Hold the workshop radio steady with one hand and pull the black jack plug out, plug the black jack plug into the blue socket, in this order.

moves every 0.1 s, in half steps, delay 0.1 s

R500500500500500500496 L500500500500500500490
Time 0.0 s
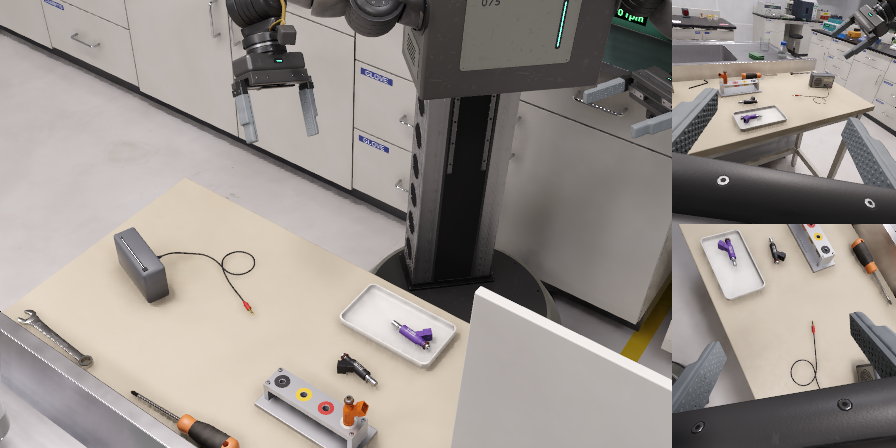C542 R481712534520573435425469442110e429670626 L609705541408507461461510592110e721734588

R491504504500502500500 L487506499501500498500
R478510511499504497492 L466514495502498496481
R457516520498506495500 L440524492505498496500
R442524527498508492496 L416532490506496494490
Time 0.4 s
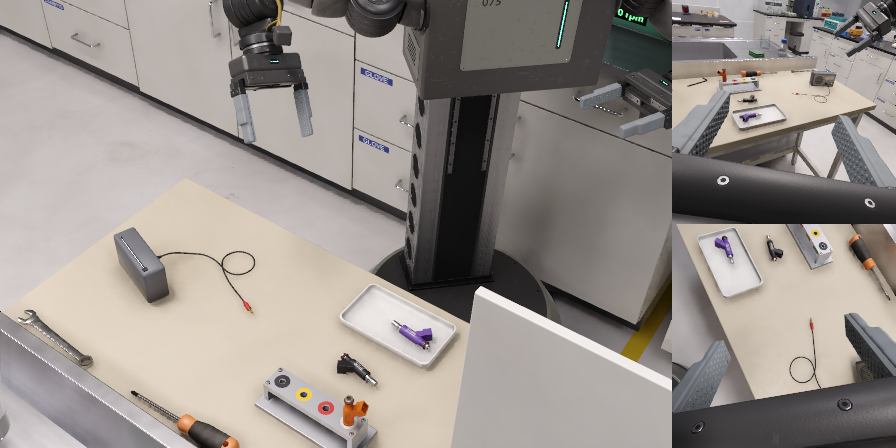C542 R479713535519573434423469444102e429671628 L605707540409509460461510591091e719734585

R433528530498512492500 L403540490507496492500
R431530530498512492496 L401542489508494490491
R432528529498512492500 L403542485508494490500
R432528529498514492496 L403542485508494490490
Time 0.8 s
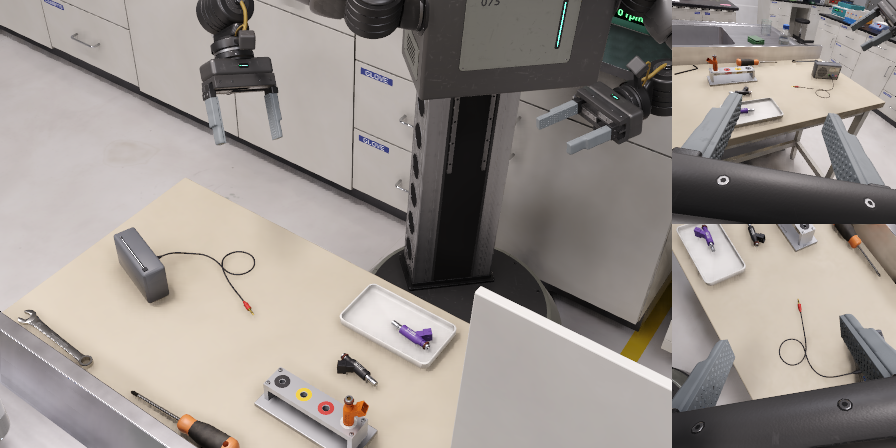C542 R465719541518570431418473450094e431676644 L586715538411515458459508591072e702739570

R432530529496514491500 L404542488508496490500
R433532527496516491496 L404544488508494490491
R431532526497516489500 L405542486509494489500
R432532524497516489496 L404544484509494489490
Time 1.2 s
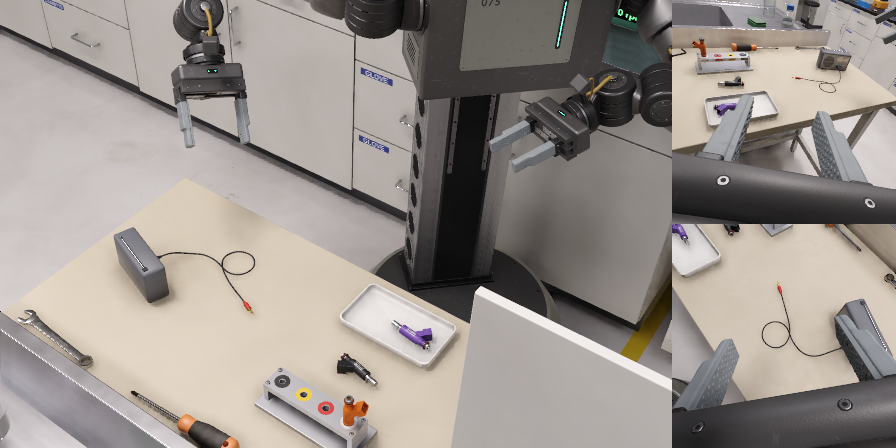C542 R452725546516568428412477459086e435682657 L566723535413523456456506590053e681742559

R431534521496518486500 L405544482509494487500
R433536518496520486496 L406546485511492488491
R437536515496522486500 L407544483511492488500
R442536509496522486496 L407548483512492486490
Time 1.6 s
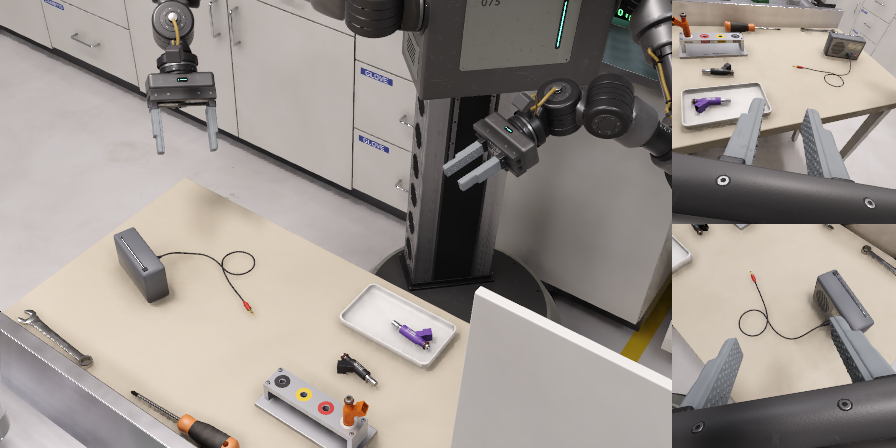C542 R438732550513564424405485471078e438688665 L547732532418534454453504588034e661742553

R451534502494522485500 L410548480513492484500
R459530496495522484500e498540504 L411550479514490483500
R470526493496522486500e497536501 L419548478514488483500
R481522489497518489500e497522496 L432542478514490483500
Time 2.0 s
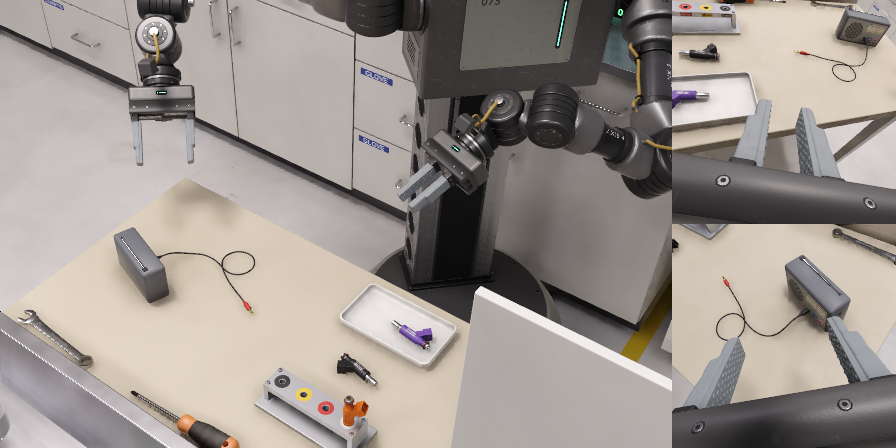C542 R428739551508560421401495487074e438695667 L528742528425546453448502585024e640739551

R489520487498514492500e495518493 L449536481512492486500
R494514483498508495500 L465524481508494493500
R499510486 L482516488504496497500
L494508494
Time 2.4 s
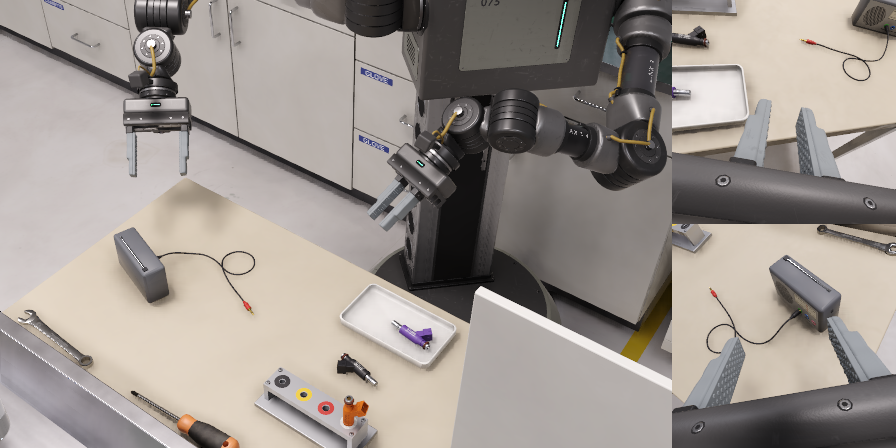C542 R426742548504559419400500495074e437699665 L518749524431555453443500582024e626735552

hold
hold
hold
R482500490500496500500
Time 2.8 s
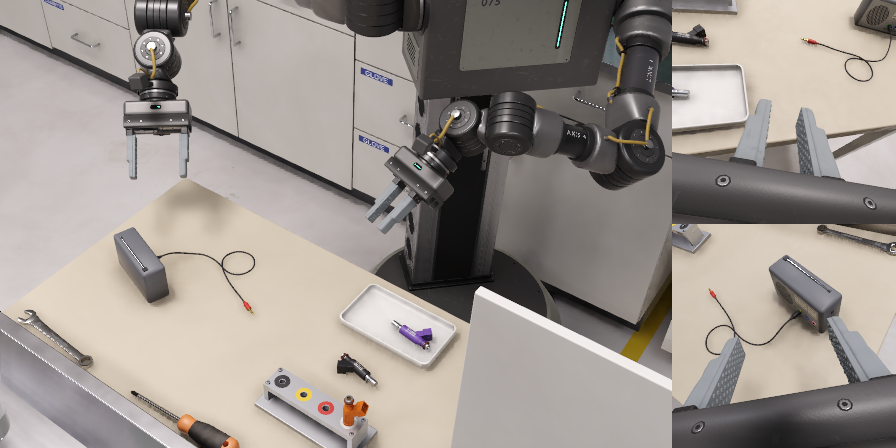C542 R426743547504559419400500495074e437699665 L518749524432556453443500582024e625735552

R466500479500492500500
R453504474500480500500
R449506476500470500500
R448512478500464500500
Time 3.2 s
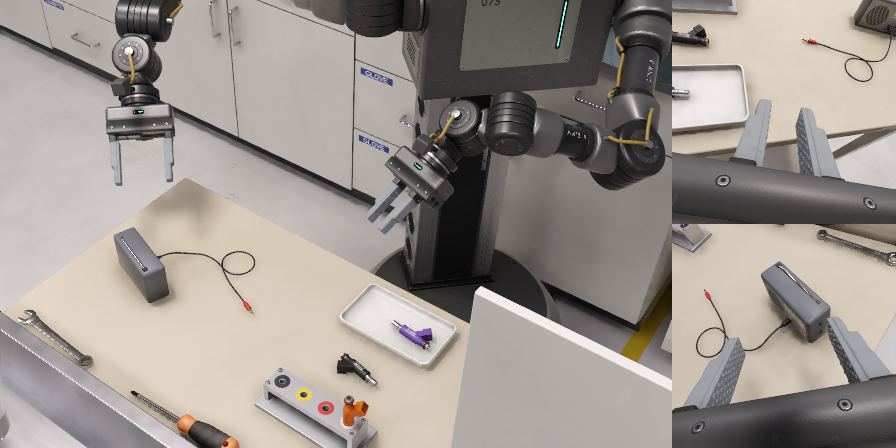C542 R419743544512559420401500486074e434698660 L518749524432556453443500582024e625735552

R454516479500464500500
R467524477500464500500
R479530472500464500500
R495542463500464500500
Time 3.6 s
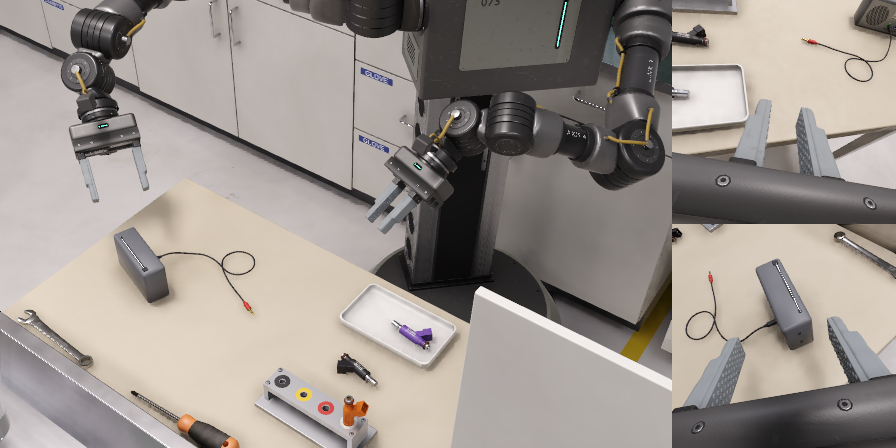C542 R410747539532559426408500461074e429694645 L518749524432556453443500582024e625735552

R509550455500466500500
R522552448499478502500
R525548450
R524536461
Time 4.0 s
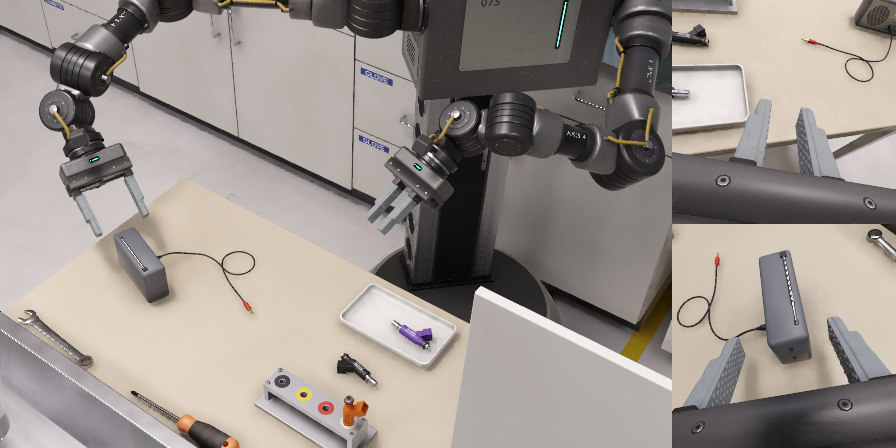C542 R412757530546559433418500443074e425695627 L517749524432556453443500582024e625735552

R520524472500500500500
R510512485
hold
hold
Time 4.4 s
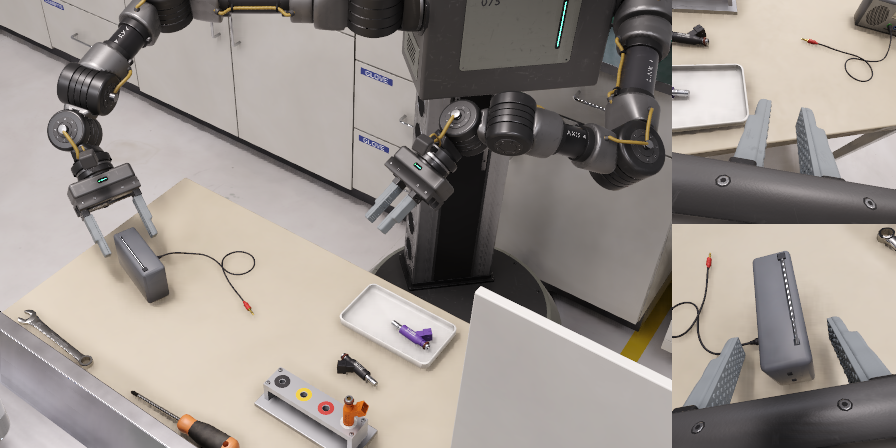C542 R415762525546559433418500443074e424697622 L518749524432556453443500582024e625735552

R502498501500500500460
R502498501500500500460
R502500501500500500460
hold
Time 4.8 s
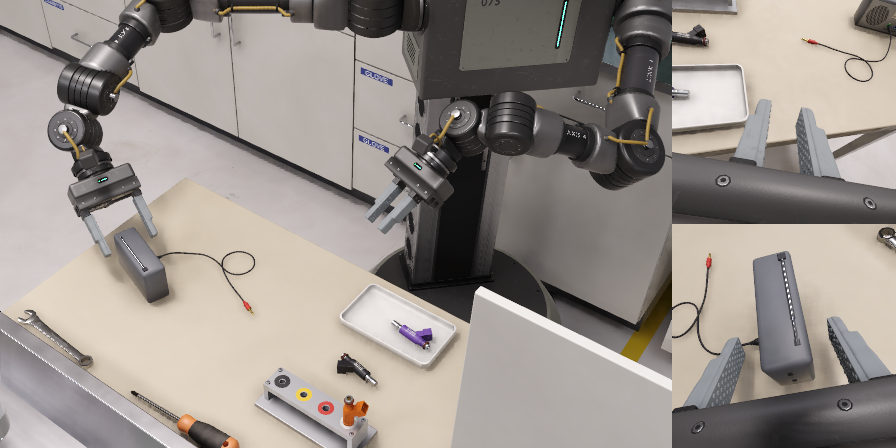C542 R415762525546559433418500443074e424697622 L518749524432556453443500582024e625735552

hold
hold
R500498500500500500460
R500498500500500500460
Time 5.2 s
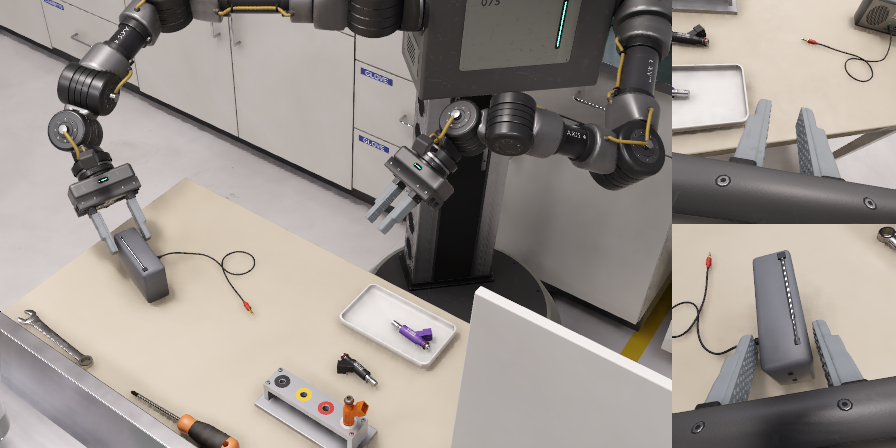C542 R415762525546559433418500443043e424698622 L518749524432556453443500582024e625735552

R500500500500500500490
R500500500500500500490
R500500500500500500490
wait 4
R514484499
R533470498e504500523
R562462495e500502534
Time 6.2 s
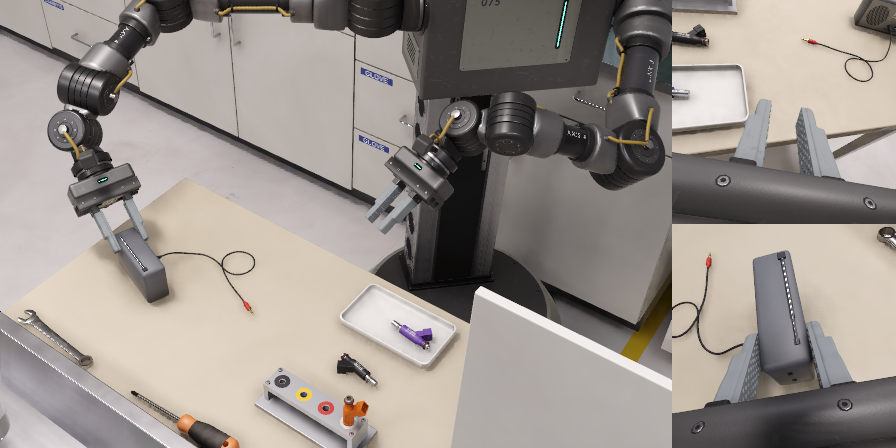C542 R416761525546559433418501443040e424697622 L517749524432556453443500582024e625735552

R585464494e505506537
R599472495
R601480494
R601486492 L500498500
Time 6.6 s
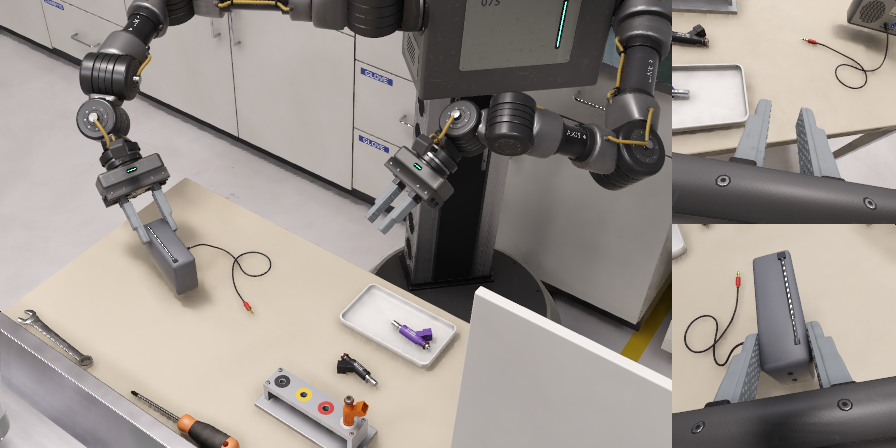C542 R431755524545559433417500444040e425698629 L518749524432556453443500582024e625735552

R601490492
R601492494e501510503
R603492495e496510495
R603494495e496508486
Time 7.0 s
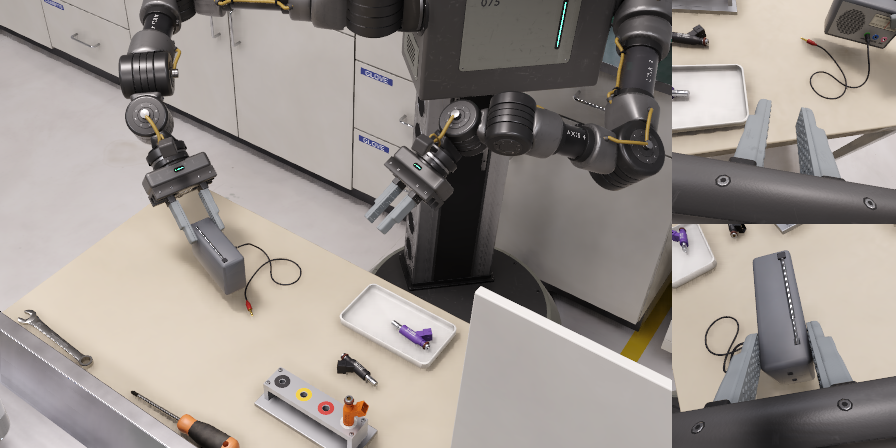C542 R451753522546559433417500444040e425699631 L517749524432556453443500582024e625735552

R601496494e496504477
R602496492e497504469
R602496492e495500459
R602498492e498498446
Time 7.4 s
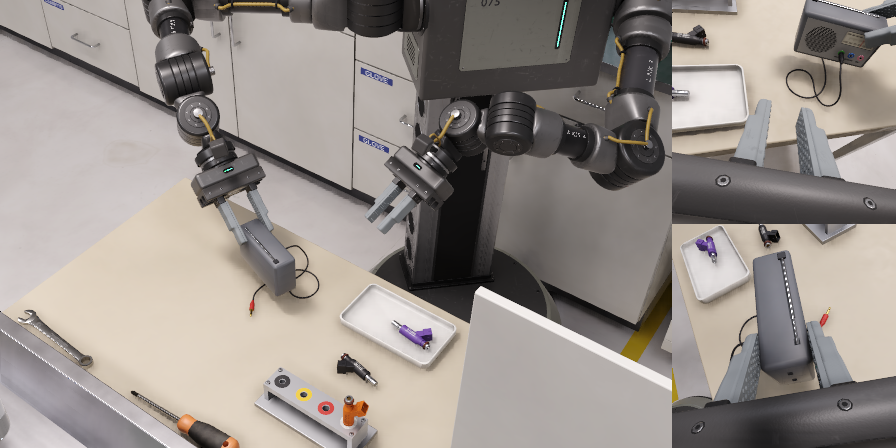C542 R472753520546559433417500444040e425700627 L517749524432556453443500582024e625735552

R601500494e500504443
R590498495
R577498497
R558500498
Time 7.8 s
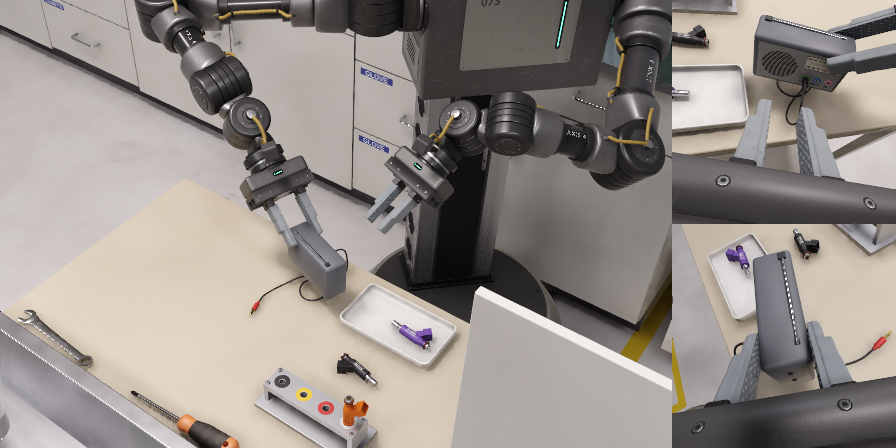C542 R491753518546559433417500444040e424700615 L518749524432556453443500582024e625734552

R542500498
R523500499
hold
hold
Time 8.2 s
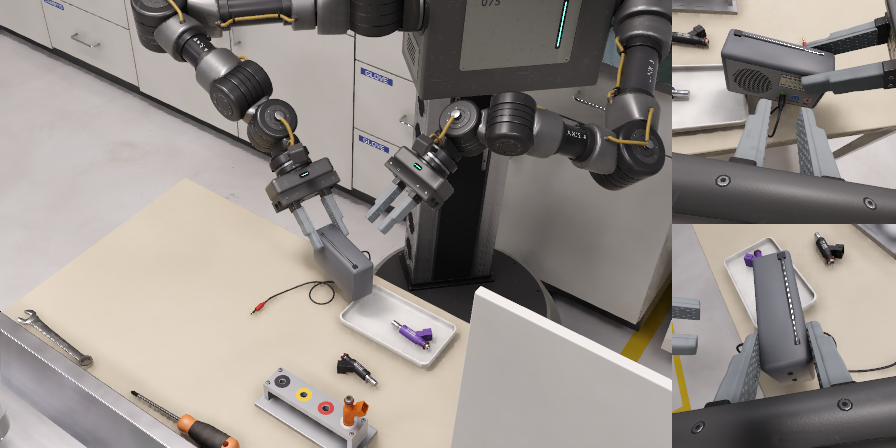C542 R501753518546559433418500443040e425700608 L518749524432556453443500582024e625734552

hold
hold
hold
L485536490
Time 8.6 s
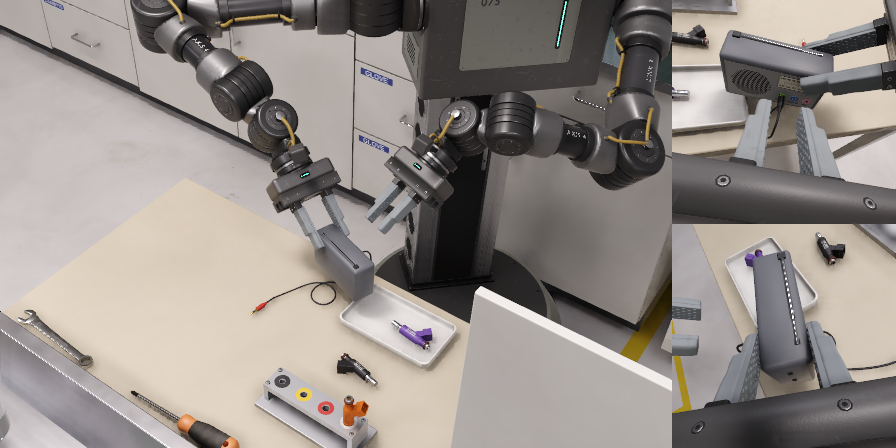C542 R501753518546559434418500443040e425700608 L517749524432556453443500582024e625734552

L470570479502502501500
L465570476
L469542478500500500500
L475520486
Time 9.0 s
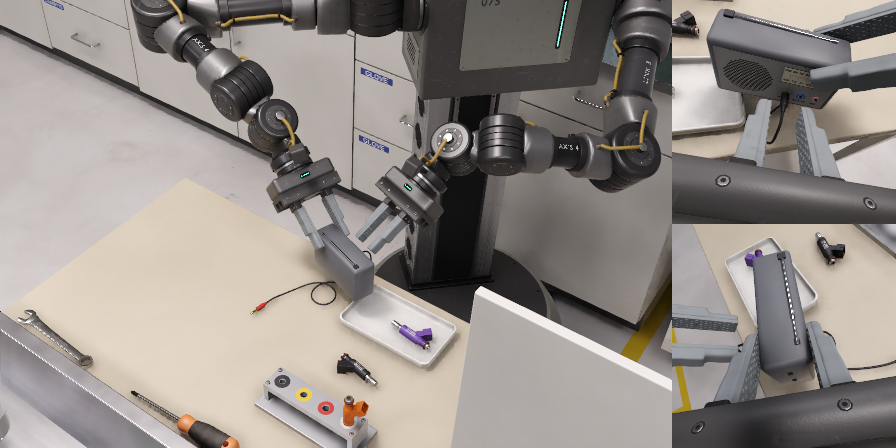C542 R501753518546559434418500443040e425700608 L513759521431556454444499583024e624737554

L486510492
L496504495
hold
L500500500
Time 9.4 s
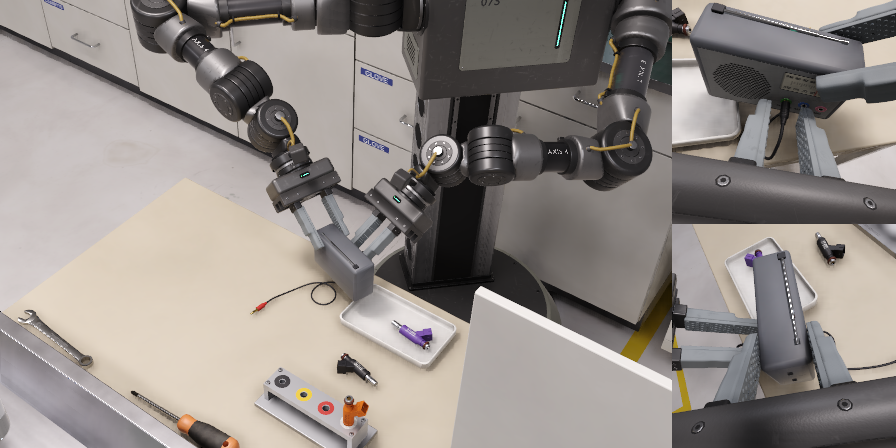C542 R500753518546559434418500443040e425700608 L509762519432556454444499583024e621737554

L500500500500500500476
hold
hold
hold
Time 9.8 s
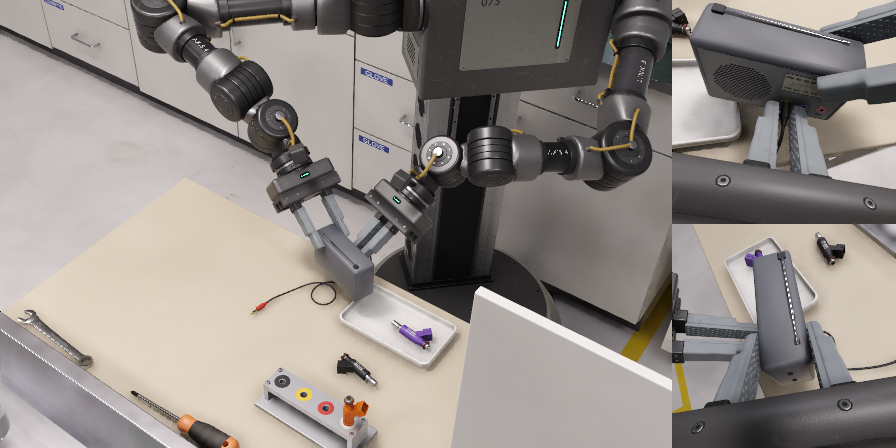C542 R501753518546559433418500443040e425700608 L509762518431556454444499583008e621737554

hold
hold
R500496500499500502500 L504498505
R498496499498502504500 L508498507
R496498498495504504500 L511500509
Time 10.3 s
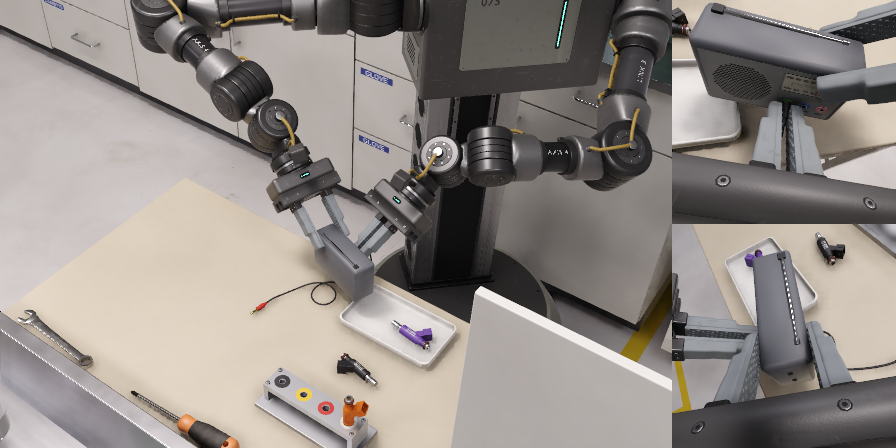C542 R501753518546559434418500443040e425700608 L509762519432556454444499583006e621737554

R493498496495506504500 L513500509
R491498495495506504500 L516500513
L520498513501500498500
L518498512
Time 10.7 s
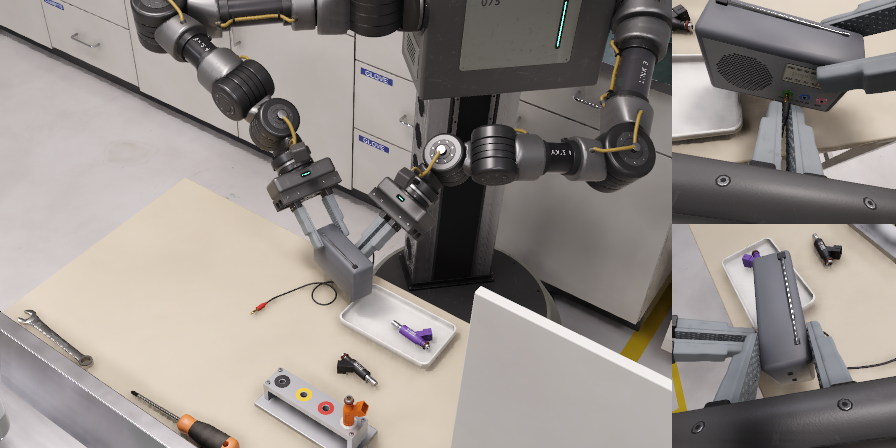C542 R500753518543559432417498445040e425700608 L511762520432556453443500582006e623738554

R504498502501498498500 L513500509
R505498503502496496500 L507502508
R505498503503496495500 L502500508499500502500
L496498511
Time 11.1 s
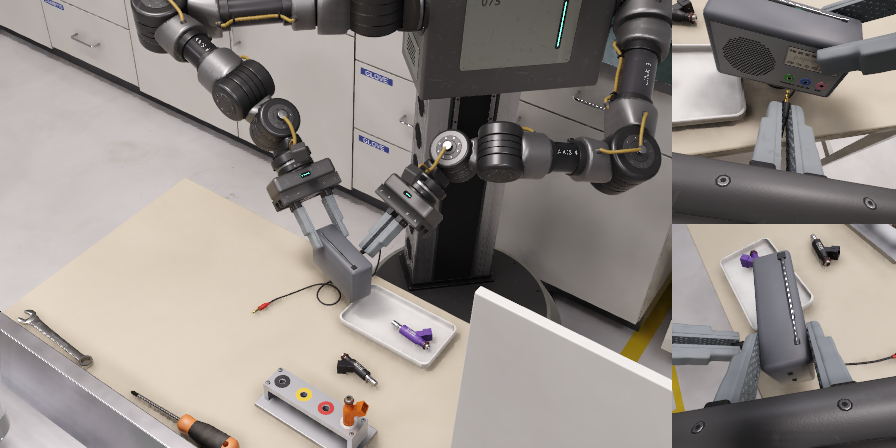C542 R500753518544559432417498444040e425700607 L514762522432557454443500582006e625739554

L492500514
L487500511
L484500507
L489498503
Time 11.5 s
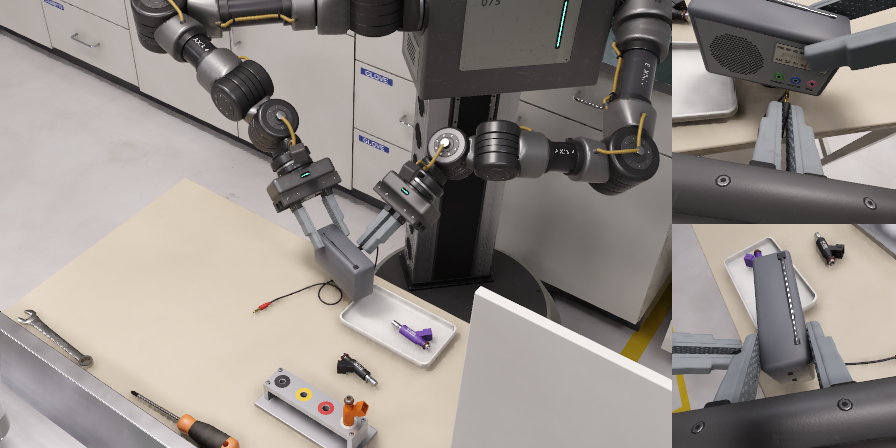C542 R501753518545559433417500444040e425700607 L513762524431556453443499582006e624740555

hold
hold
hold
hold
L496500498
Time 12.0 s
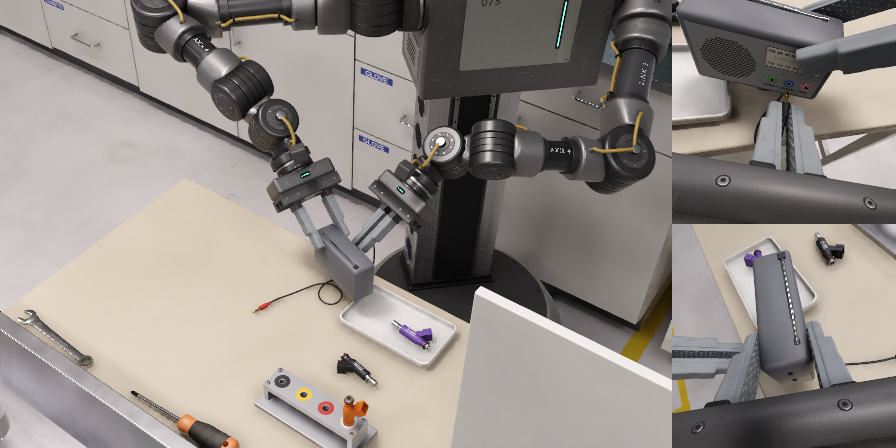C542 R501753518545559433417500444040e425700607 L511762525431556453443499582006e623739555

L491500495
R502498501499498497500 L488500493
R503498504 L489500491
R504498505501498498500 L490498492
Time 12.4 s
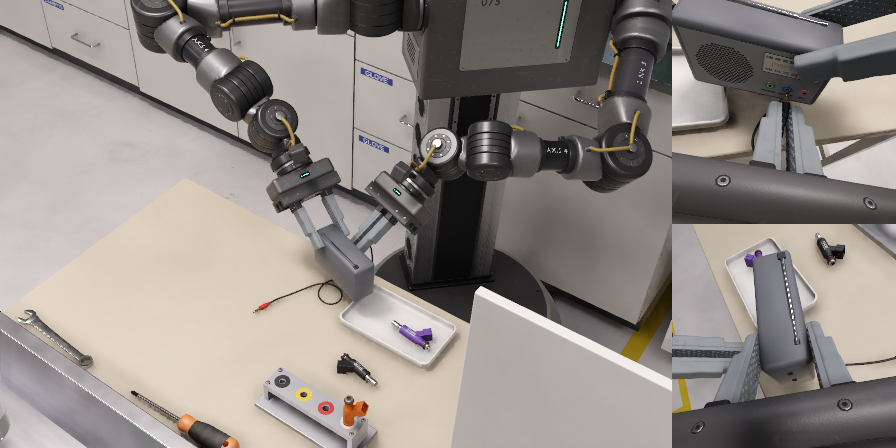C542 R500753518546559434418501443040e425700608 L509762523431556453443499582006e622738555

R508496507502498496500 L490498492
R512498507503496495500 L489498491
R513498509504496493500 L487500491499498502500
R517498511504494493500 L487500491
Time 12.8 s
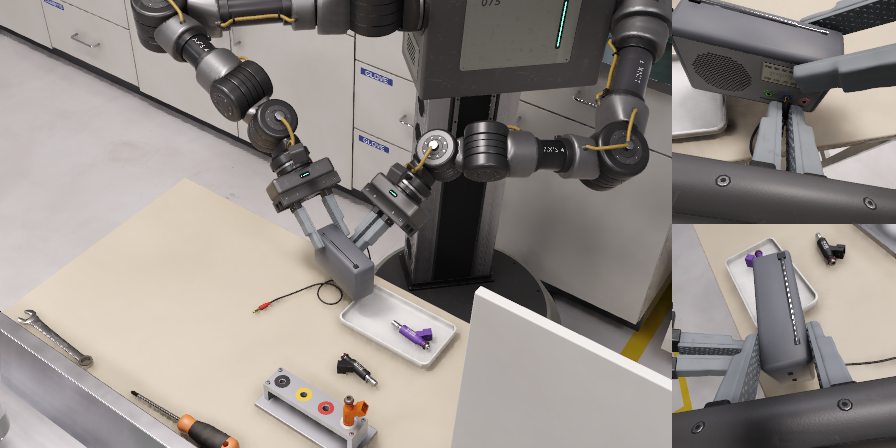C542 R501753518546559434418501443040e425700608 L508762522432556454444500583006e620737555

R518498512505494491500 L487500491
R517498511
hold
R513498509503494495500 L493500496499500502500
R507498504501496498500 L495500497
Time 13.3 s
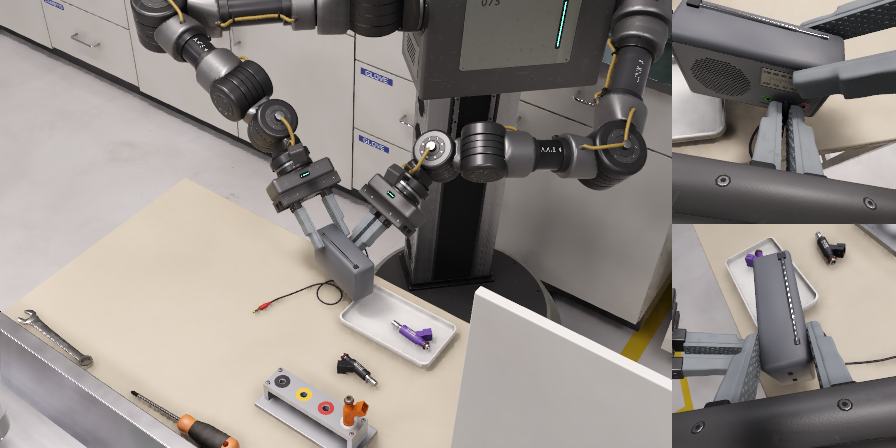C542 R501753518546559434417501444040e425700608 L507762522432556453443500582006e619737555

R504498502500498500500 L498500499500500500500
R500498500497500501500 L502500501
hold
hold
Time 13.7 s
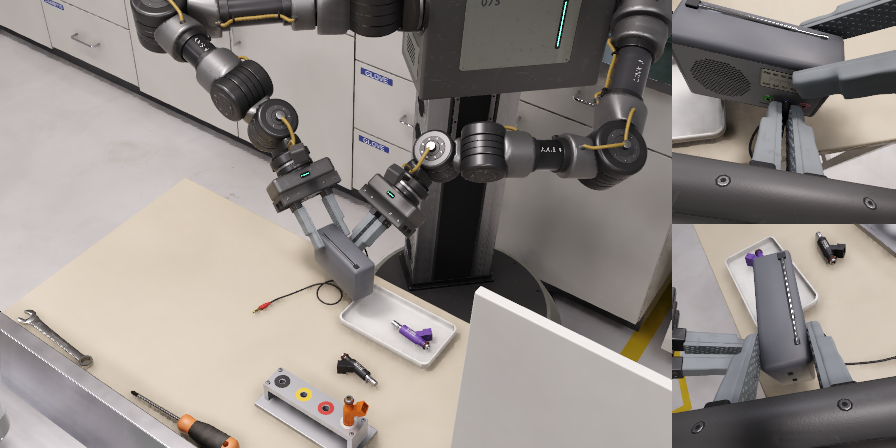C542 R501753518546559434418500443040e425700608 L507762522432556453443500582006e619737555

L502500501500500500518
hold
hold
hold
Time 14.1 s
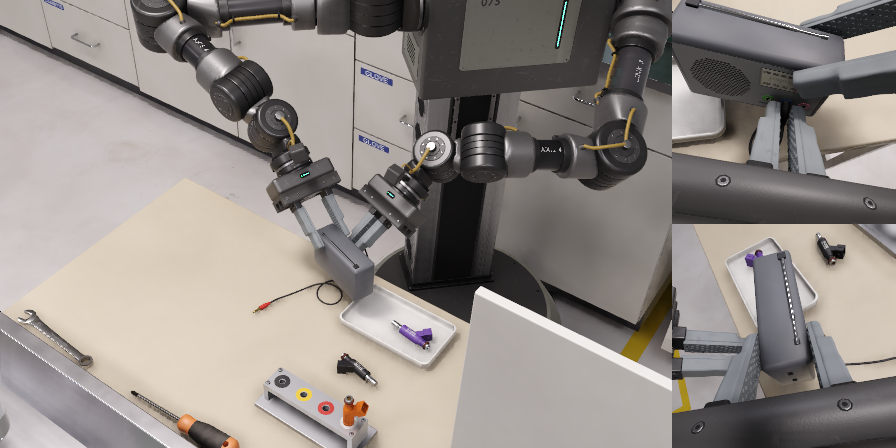C542 R500753518546559433418500443040e425700608 L507762522432556453443500582016e619737555

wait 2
L504498502
L513488509
L526478519e516510500
L543462530
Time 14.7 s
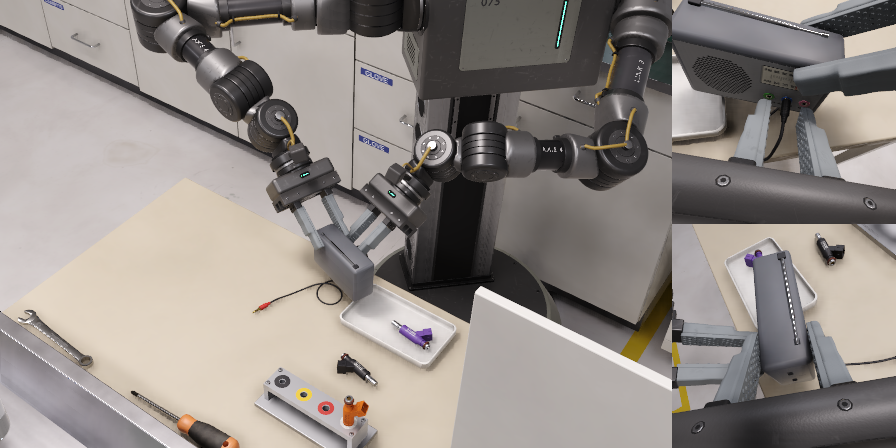C542 R500753518546559433418500443040e425700608 L508762522432556453443500582024e620737555

L554448539502500501521
L563432544
L563422544500500500536e513466480
L556426535e514432467
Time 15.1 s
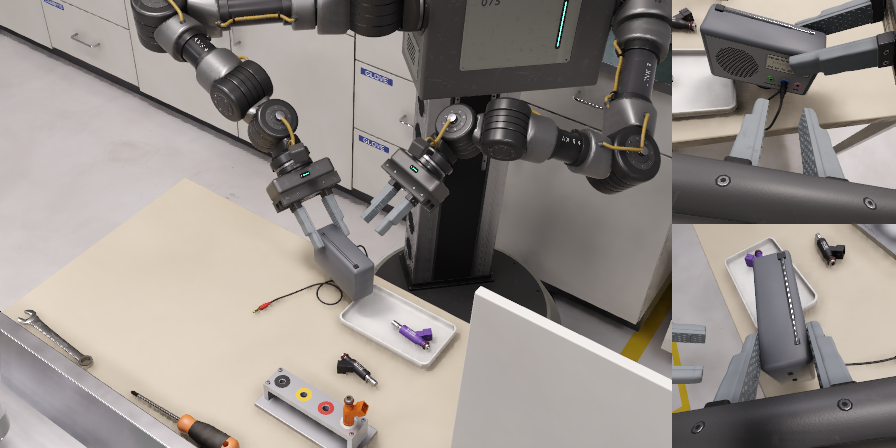C542 R501753518546559433418500443040e425700608 L518752530431556454443499582036e625739554

L541440525e514410462
L522466514e506432476
hold
L501498503501500498500
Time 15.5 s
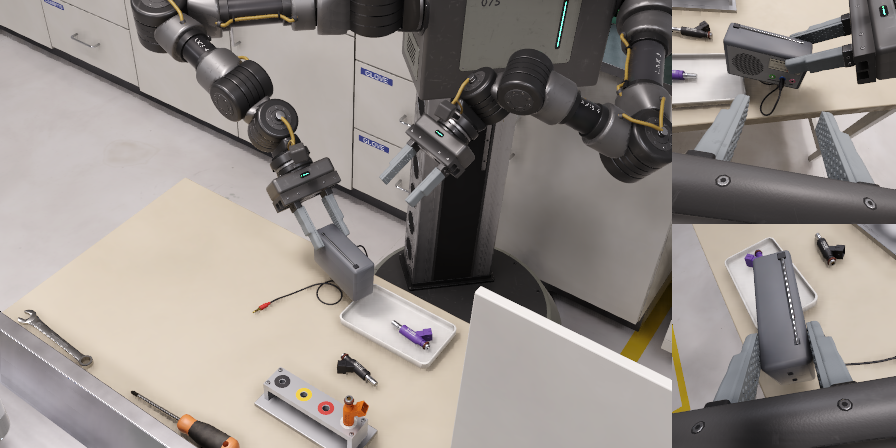C542 R501753518546559433418500443040e425700608 L527740535431555453443499582060e628726548

hold
hold
L502500501
hold
hold
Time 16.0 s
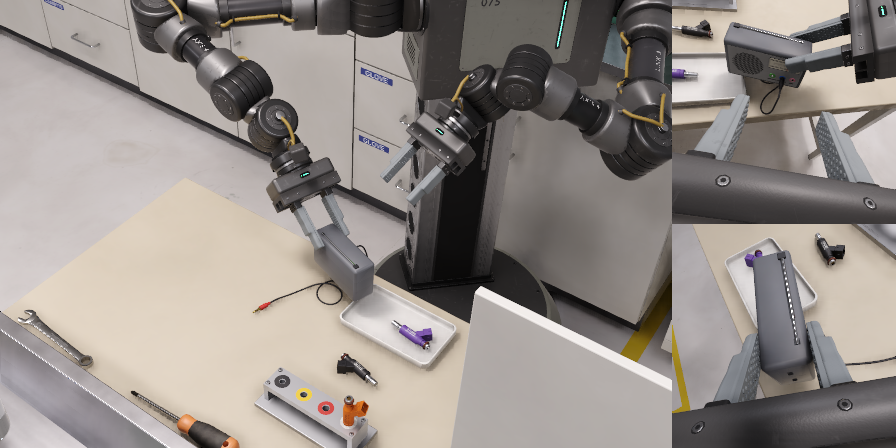C542 R501753518546559433418500443040e425700608 L527740535432556453443499582060e628724548

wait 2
R478496502
R454496504
R425496507 L501498503
R411496508
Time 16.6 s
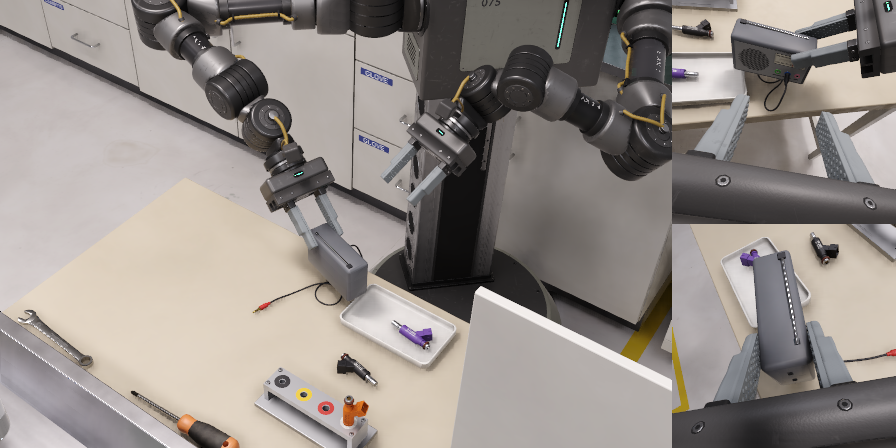C542 R496753518546559433418500443040e424700612 L527740535432556453443499582060e628725548

R400496507e501504564
R400496507e501506556
R399496508e502506549
R399496508
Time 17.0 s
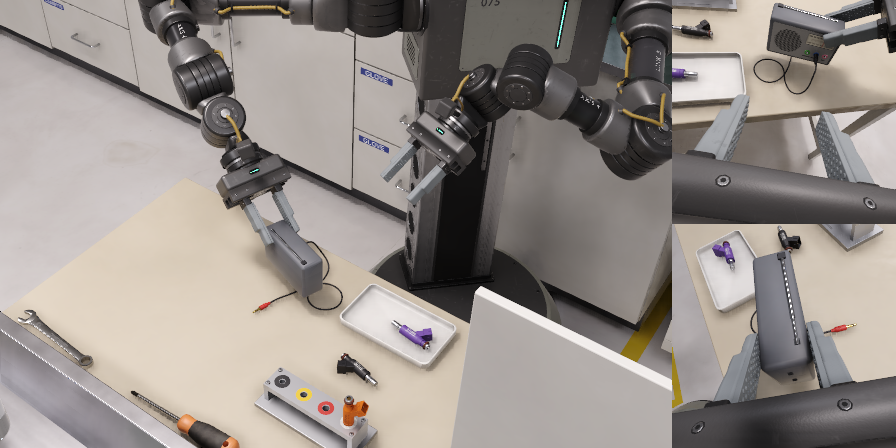C542 R477753520546559434418500443040e425700624 L527740536432556453443499582060e628724548

R399500508
R399502508
R400502507
R400502507e500496504
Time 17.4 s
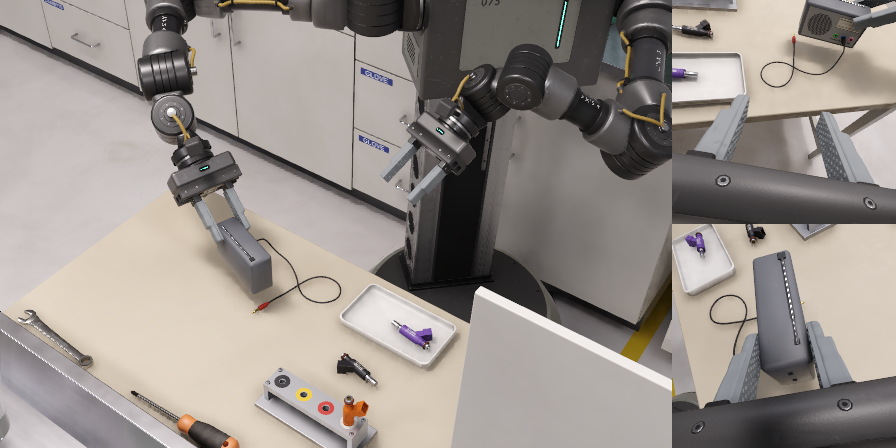C542 R457753522546559433418500443040e425699631 L527740536432556453443500582060e628724548

R400504507e499500497
R400506507500502500500e499498490
R402512508e499494481
R405514507e497494473
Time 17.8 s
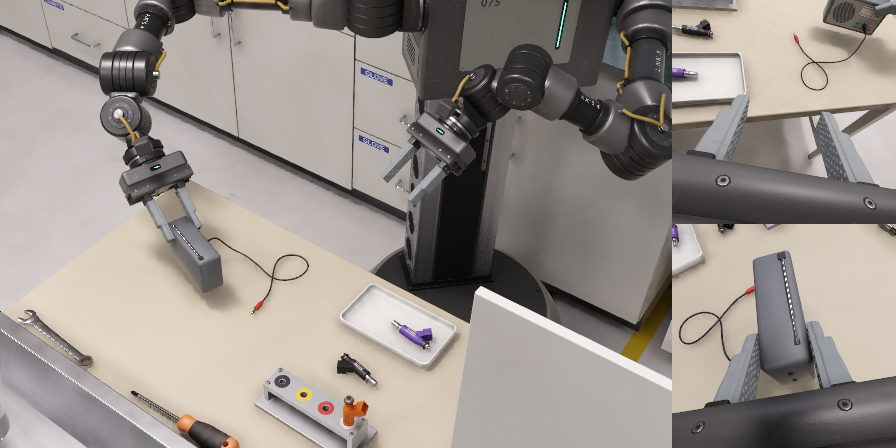C542 R436754523546559433418500443040e425698630 L527740536432556453443499582060e628725548

R414520507500500500500e498494467
R431522505e495500468
R454526504
R475522500
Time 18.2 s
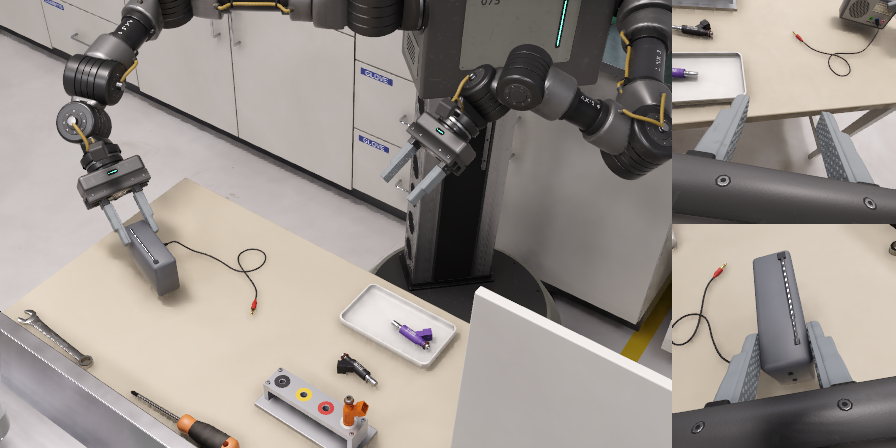C542 R419758525546559434418501443040e424697624 L527740536432556453443500582060e628725548

R490518501
R497508501
hold
R502500501
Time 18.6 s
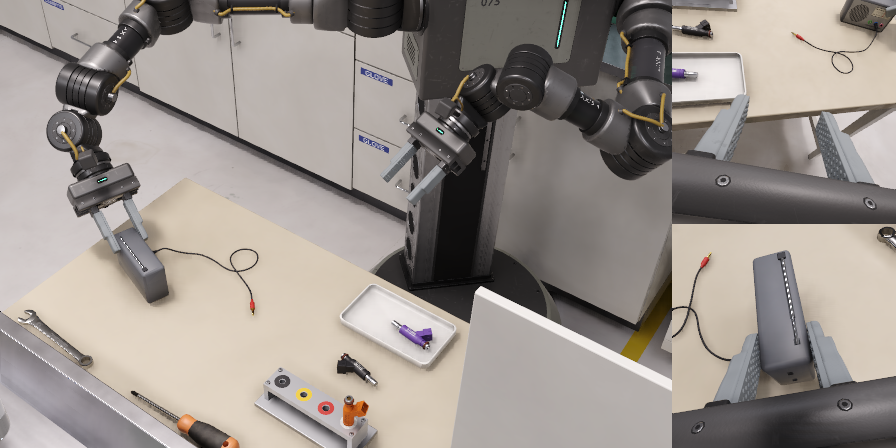C542 R415762525546559434418501443040e424698621 L527740535432556453443500582060e628724548

hold
hold
hold
hold
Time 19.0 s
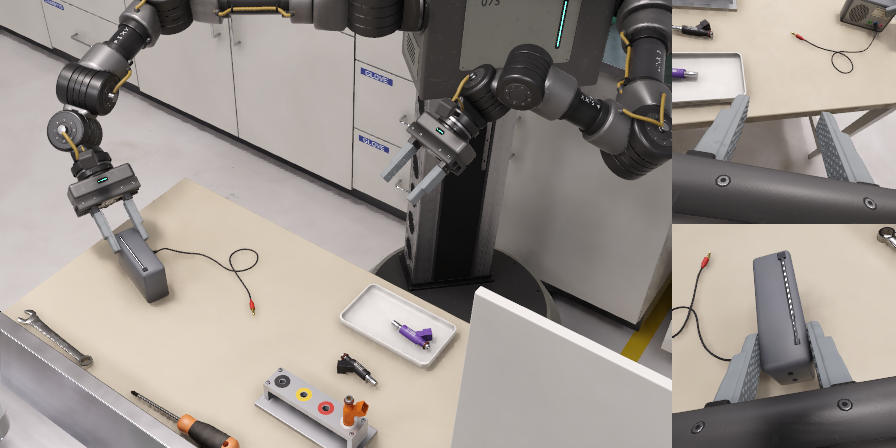C542 R415762525546559433418501443040e424698622 L527740536432556453443500582060e628724548

hold
hold
hold
R500500500502500501534
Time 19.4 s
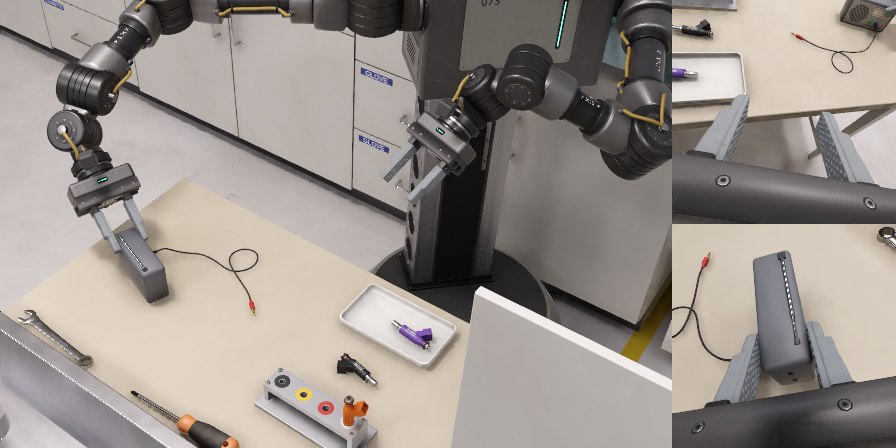C542 R415762525546559433418501443040e424698622 L527740536432556453443499582060e628724548

hold
hold
L500500500
hold
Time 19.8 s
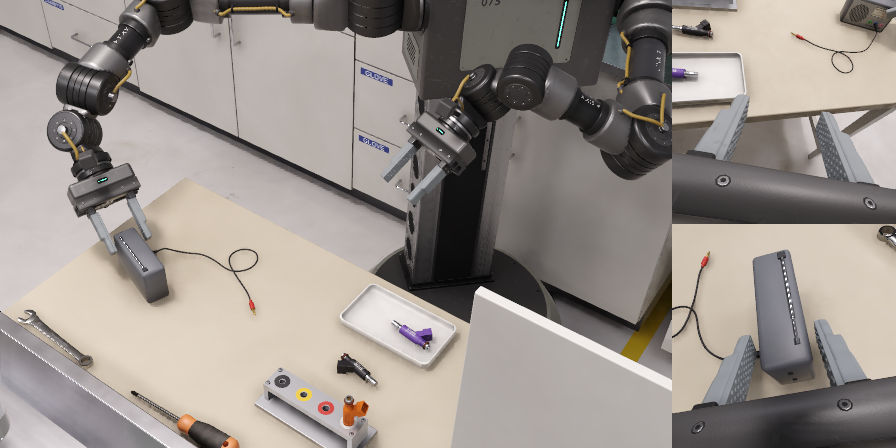C542 R415762525546559434418501443060e424698621 L527740535432556453443499582060e628724548

hold
R501498503
R493488512
R483474527
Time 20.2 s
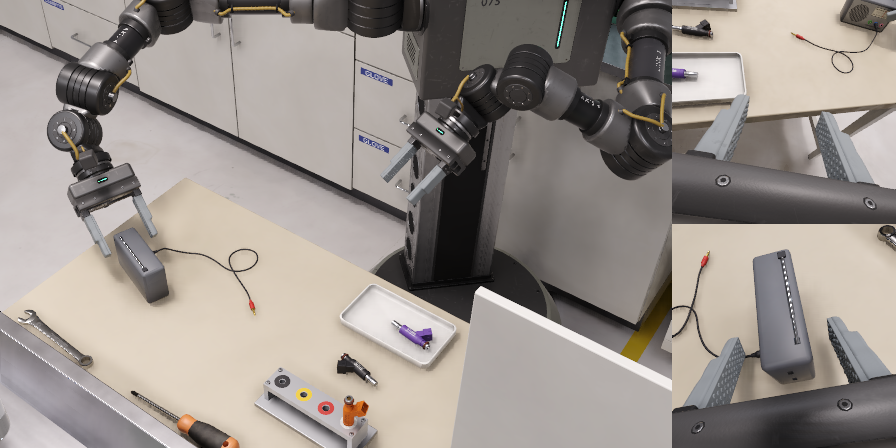C542 R415762525546559434418501443074e424698621 L527740535432556453443499582060e628724548

R470456543
R463440555
R458424559
R463416555
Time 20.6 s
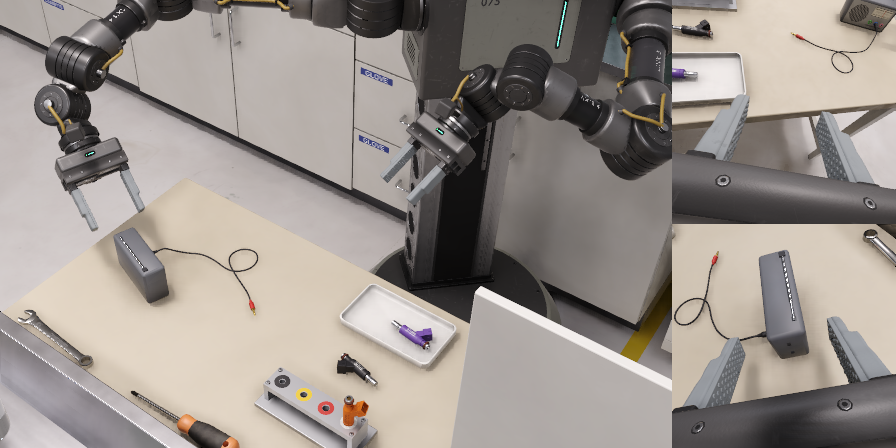C542 R409752534546559434417501444074e425694626 L527740535432556453443499582060e628724548

R472418542
R482432529
R491458513
hold
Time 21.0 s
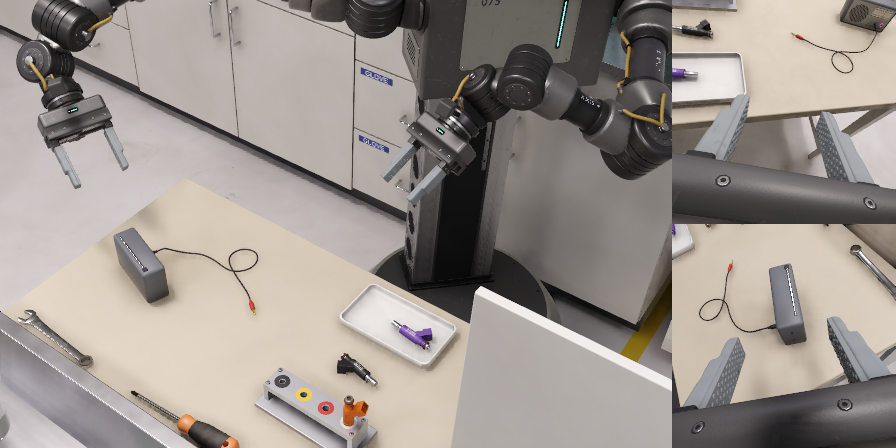C542 R404737542546559434417501444074e426684630 L527740536432556453443500582060e628724548

hold
hold
hold
hold
